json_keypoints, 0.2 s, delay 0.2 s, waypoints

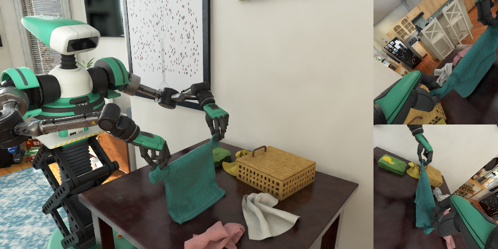R 639 -55 944, -1 13 -99, 52 85 10, 0, tips 15 42 122, 23 57 124, 7 58 124, -10 43 56, -22 42 51. L 636 269 938, 20 -7 -98, -92 34 -21, 0, tips 16 -43 122, 23 -58 125, 6 -58 124, -10 -43 56, -22 -42 51. Camera 1264 -603 1352, -63 71 -32, 75 66 -3
{"right": {"points": [640.1, -70.3, 1063.2, 633.8, -63.7, 943.2, 644.2, -46.8, 945.2], "thumb": [14.9, 42.4, 121.9], "index": [23.2, 56.9, 124.1], "middle": [6.5, 57.8, 124.3], "ring": [-10.4, 42.5, 56.0], "little": [-21.8, 41.8, 50.7]}, "left": {"points": [612.0, 277.5, 1054.9, 626.8, 272.3, 935.5, 645.1, 265.5, 939.8], "thumb": [16.4, -42.9, 121.9], "index": [23.2, -58.2, 125.0], "middle": [6.1, -57.6, 124.3], "ring": [-10.1, -43.2, 55.9], "little": [-21.8, -41.5, 51.0]}}

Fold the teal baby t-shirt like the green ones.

{"right": {"points": [617.0, -67.8, 1041.3, 609.6, -64.2, 921.2, 618.4, -46.3, 922.9], "thumb": [16.9, 51.4, 118.5], "index": [22.2, 51.6, 122.2], "middle": [6.3, 52.9, 121.6], "ring": [-10.6, 42.8, 55.8], "little": [-21.3, 41.8, 50.6]}, "left": {"points": [588.6, 277.5, 1034.1, 602.0, 272.6, 914.5, 620.4, 265.7, 918.5], "thumb": [16.4, -52.7, 118.0], "index": [22.3, -52.0, 122.6], "middle": [6.3, -52.0, 122.0], "ring": [-10.2, -43.5, 55.7], "little": [-21.4, -41.5, 50.9]}}
